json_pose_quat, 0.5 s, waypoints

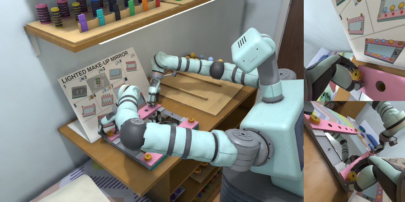R 633 -6 47, 0 0 -100, -17 98 0, 31, tips 14 18 104, 18 61 105, 3 61 105. L 653 279 45, 0 -1 -100, -58 -82 1, 31, tips 13 -17 104, 18 -61 105, 3 -61 105. Base. Camera -12 802 754, 53 -64 -56, -79 -61 -5
{"right": {"position": [0.633, -0.006, 0.047], "rotation": [0.000, -0.088, 0.996, -0.002], "gripper": 0.031, "thumb": [0.014, 0.018, 0.104], "index": [0.018, 0.061, 0.105], "middle": [0.003, 0.061, 0.105]}, "left": {"position": [0.653, 0.279, 0.045], "rotation": [0.004, 0.953, -0.303, 0.001], "gripper": 0.031, "thumb": [0.013, -0.017, 0.104], "index": [0.018, -0.061, 0.105], "middle": [0.003, -0.061, 0.105]}, "base": [0.000, 0.000, 0.000]}

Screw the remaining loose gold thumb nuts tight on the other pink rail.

{"right": {"position": [0.633, -0.005, 0.047], "rotation": [0.001, -0.274, 0.962, -0.001], "gripper": 0.032, "thumb": [0.013, 0.018, 0.104]}, "left": {"position": [0.652, 0.279, 0.047], "rotation": [0.000, 0.993, -0.118, -0.002], "gripper": 0.032, "middle": [0.003, -0.062, 0.105]}}
